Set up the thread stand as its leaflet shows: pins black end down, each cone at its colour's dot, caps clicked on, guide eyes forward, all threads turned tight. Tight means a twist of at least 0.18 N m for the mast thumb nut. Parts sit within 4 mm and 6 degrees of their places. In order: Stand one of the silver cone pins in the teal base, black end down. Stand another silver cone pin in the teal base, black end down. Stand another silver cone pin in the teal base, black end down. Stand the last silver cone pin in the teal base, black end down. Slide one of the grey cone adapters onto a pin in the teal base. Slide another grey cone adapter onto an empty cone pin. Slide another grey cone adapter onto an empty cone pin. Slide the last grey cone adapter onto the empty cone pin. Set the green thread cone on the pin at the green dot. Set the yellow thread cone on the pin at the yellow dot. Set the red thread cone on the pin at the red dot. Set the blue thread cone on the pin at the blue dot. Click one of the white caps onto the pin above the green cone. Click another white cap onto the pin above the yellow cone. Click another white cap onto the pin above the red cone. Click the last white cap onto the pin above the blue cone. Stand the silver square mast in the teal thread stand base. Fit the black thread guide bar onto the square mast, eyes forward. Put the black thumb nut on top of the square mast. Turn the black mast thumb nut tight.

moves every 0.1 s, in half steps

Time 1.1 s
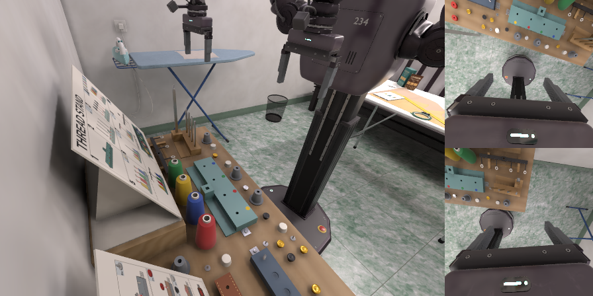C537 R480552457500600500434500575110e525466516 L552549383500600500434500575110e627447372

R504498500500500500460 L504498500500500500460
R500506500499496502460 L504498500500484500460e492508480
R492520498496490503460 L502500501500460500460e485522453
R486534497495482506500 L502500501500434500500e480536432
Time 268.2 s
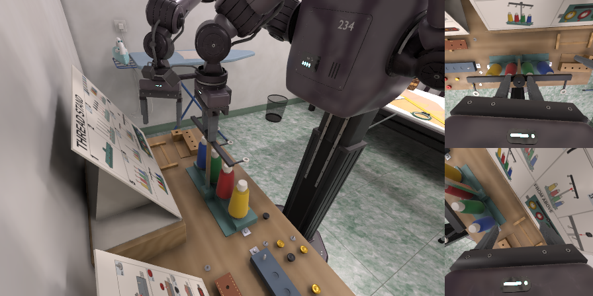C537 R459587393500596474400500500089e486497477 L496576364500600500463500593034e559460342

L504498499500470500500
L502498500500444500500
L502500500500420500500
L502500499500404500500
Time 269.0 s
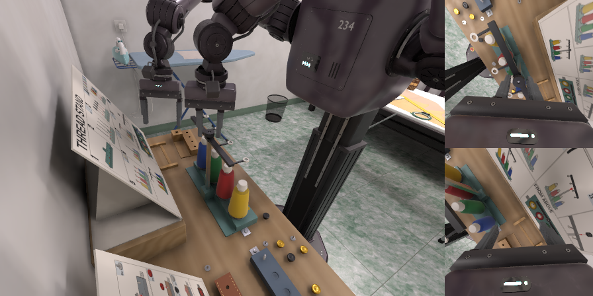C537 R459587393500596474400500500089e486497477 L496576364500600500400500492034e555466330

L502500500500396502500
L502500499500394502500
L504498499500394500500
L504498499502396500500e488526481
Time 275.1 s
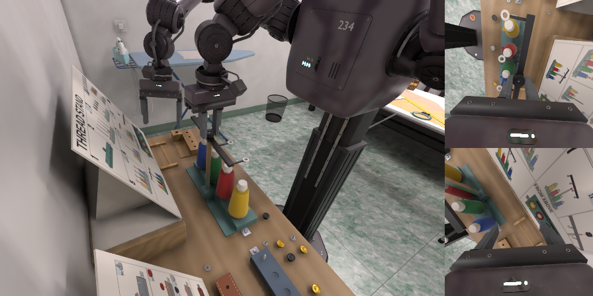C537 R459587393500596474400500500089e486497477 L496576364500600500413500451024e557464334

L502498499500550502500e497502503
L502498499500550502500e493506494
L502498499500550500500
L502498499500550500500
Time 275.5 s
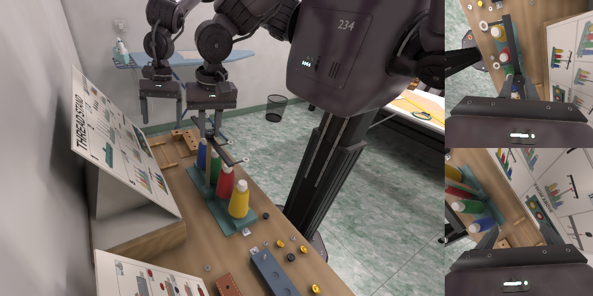C537 R459587393500596474400500500089e486497477 L496576364500600500401500484025e556463334

L502498499500550502500e498504501
L502498500500550502500
L502500499500550500500e496504501
L502500499500550500500e493506496
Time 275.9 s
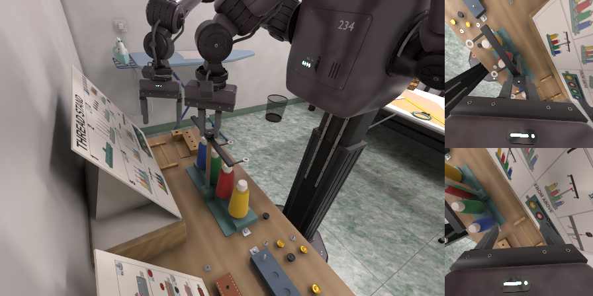C537 R459587393500596474400500500089e486497477 L496576364500600500402500520025e557463334

L502500500500550500500
L502500499500552500500
L502500499500552502500
L504500501500550500500
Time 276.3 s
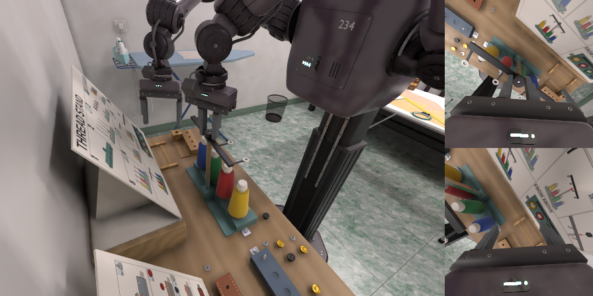C537 R459587393500597474400500500089e486497477 L496576364500600500415500553025e557462336

L504498501500550500500
L504498499500550500500
L502498499500548500500
L502498499500550500500
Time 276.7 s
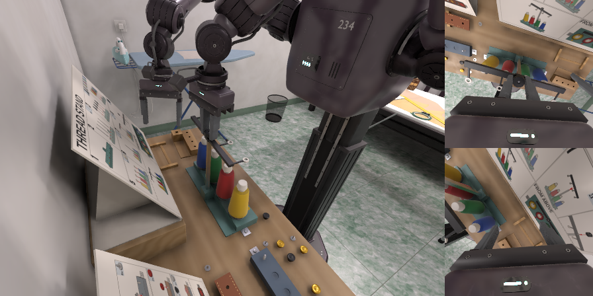C537 R459587393500596474400500500089e486497477 L496576364500600500439500579025e558461339

L504498499500552500500
L504498499500546500500
L504498499500528500500
hold
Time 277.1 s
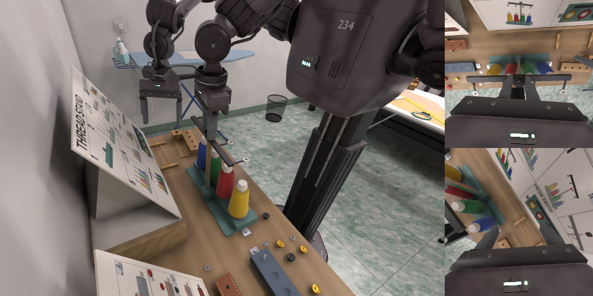C537 R459587393500596474400500500089e486497477 L496576364500600500465500594025e559460342

hold
L502498499500498502500
hold
L502498499500498500500
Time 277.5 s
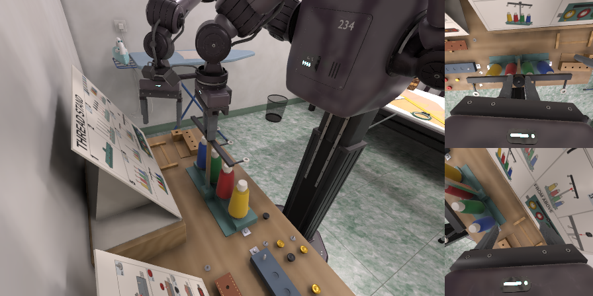C537 R459587393500596474400500500089e486497477 L496576364500600500465500594025e559460342

hold
hold
hold
L504498499500500502511
hold
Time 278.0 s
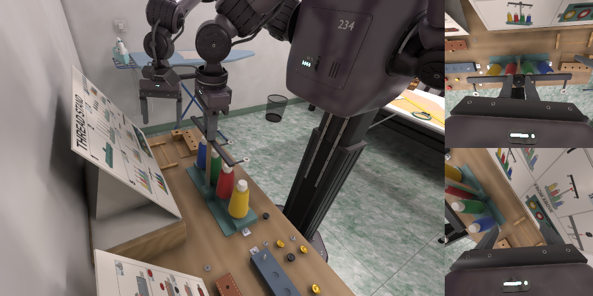C537 R459587393500596474400500500089e486497477 L496576364500600500465500594025e559460342

hold
hold
hold
hold
L504490499
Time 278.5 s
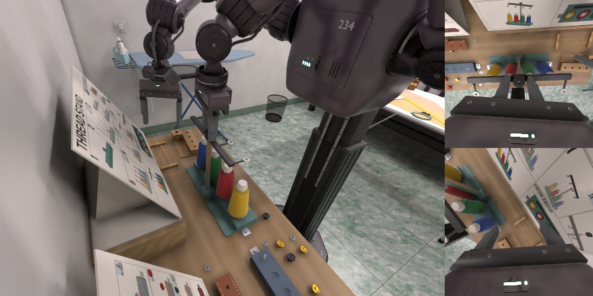C537 R459587393500596474400500500089e486497477 L496576364499600500465500594036e559459342

L504472499
L505454497500496500500
L508442494500492500500
L515440483500488500500
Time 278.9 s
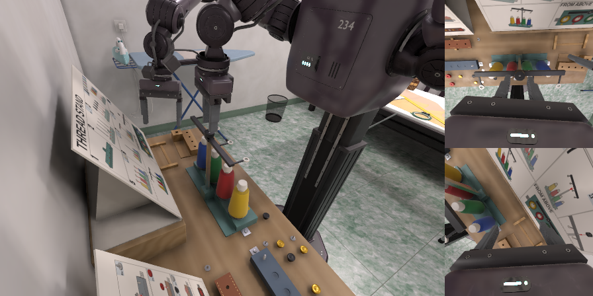C537 R459587393500596474400500500089e486497477 L497567364499600500462500592036e564456341

L525442467500482500500
L538450448500476500500
L547460433500470498500
L551468426500466498500e548494438
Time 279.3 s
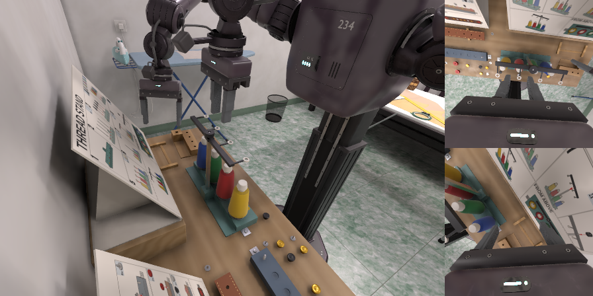C537 R459587393500596474400500500089e486497477 L504556353500600500446500584036e575450335

L554474423500466500500e547506419
L554480425500470500500e543514418
L548484432500476500500e538518429
L541488442499482498500e528520443
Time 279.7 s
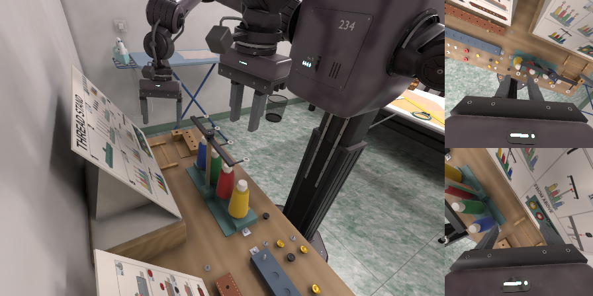C537 R459587393500596474400500500089e486497477 L514551337499600501429499570036e587452317

L531492456499486498500e519520457
L519494474498492500500e511514472
L509496490
hold
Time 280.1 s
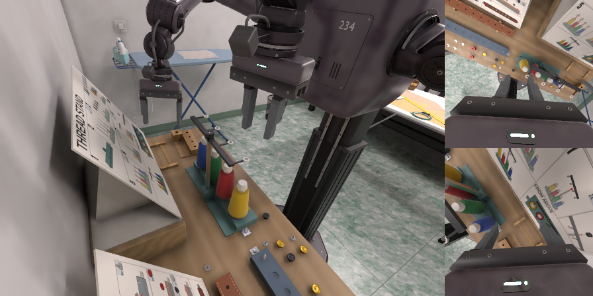C537 R459587393500597474400500500089e486497478 L518550331500600500424500565036e591455310

L504500501500500500500
hold
hold
R503488513500500500494
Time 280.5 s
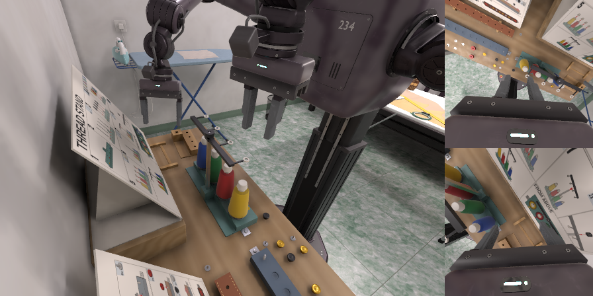C537 R459587393500596474400500500089e486497478 L519550331500600500424500565036e591455310

R501474529
R497462547e517508539
R496454559e523514549
R496450567500500500494e529508550
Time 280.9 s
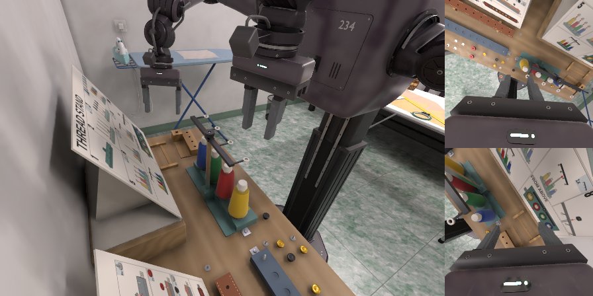C537 R458580402500596473400500500083e490499487 L519550331500600500424500565036e591455310

R495450569
R497454563502500500494
R497462553
R498470541500500500494e518496519
